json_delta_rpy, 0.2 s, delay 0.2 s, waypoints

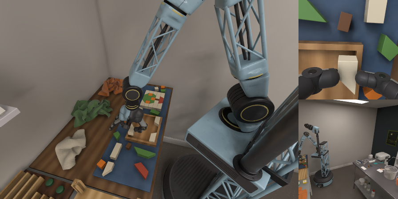R 413 363 74, 5 4 -100, 82 57 6, 21, tips 0 -25 158, 30 106 170, 0 20 160, -30 105 171. Camera 16 606 687, 56 -51 -65, -66 -75 3

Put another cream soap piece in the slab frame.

{"arm": {"position": {"x": 0.8, "y": 0.4, "z": -3.2}, "rotation": {"roll": 0.3, "pitch": 0.1, "yaw": 0.5}, "grip": 0.04, "thumb": {"thumb_x": 0.0, "thumb_y": 2.4, "thumb_z": -1.0}, "index": {"index_x": 0.0, "index_y": 0.1, "index_z": 0.0}, "middle": {"middle_x": 0.0, "middle_y": -4.0, "middle_z": -1.7}, "ring": {"ring_x": 0.0, "ring_y": 0.5, "ring_z": -0.2}}}
